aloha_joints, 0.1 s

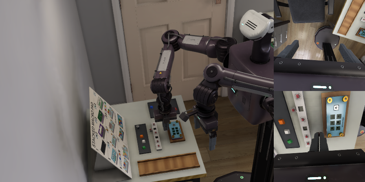R joints 80 57 -100 113 -75 -13 67, 399 -236 80, 0 0 -100, -98 22 -1, 3. L joints 161 35 -130 112 -80 52 151, 403 193 443, 0 0 -100, 0 -100 0, 110. Torso joints 775. Base. Camera 877 1077 1532, -20 -74 -65, -94 33 -9
[2.809, 0.615, -2.271, 1.960, -1.401, 0.913, 2.634, 1.00, 1.393, 0.998, -1.747, 1.975, -1.304, -0.224, 1.175, 0.02, 0.775, 0.000, 0.000, 0.000]

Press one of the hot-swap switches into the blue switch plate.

[2.806, 0.612, -2.273, 1.956, -1.399, 0.912, 2.633, 1.00, 1.371, 1.015, -1.795, 2.069, -1.270, -0.281, 1.243, 0.00, 0.775, 0.000, 0.000, 0.000]
